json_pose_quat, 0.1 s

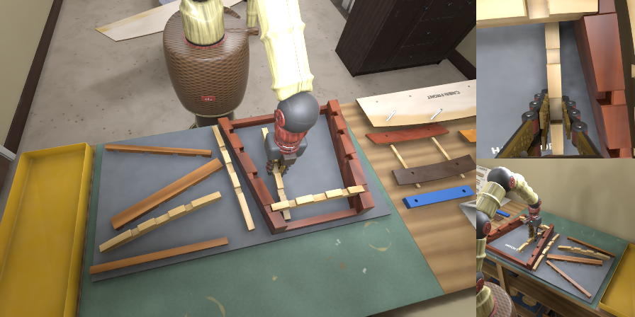R 615 228 56, -7 -1 -100, 13 -99 0, 17. Base. Camera 942 99 684, -51 2 -86, 4 100 1
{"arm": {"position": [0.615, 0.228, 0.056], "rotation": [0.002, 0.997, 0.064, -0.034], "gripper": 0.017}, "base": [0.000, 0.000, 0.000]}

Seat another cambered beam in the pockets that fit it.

{"arm": {"position": [0.614, 0.228, 0.061], "rotation": [0.004, 0.997, 0.064, -0.045], "gripper": 0.008}}
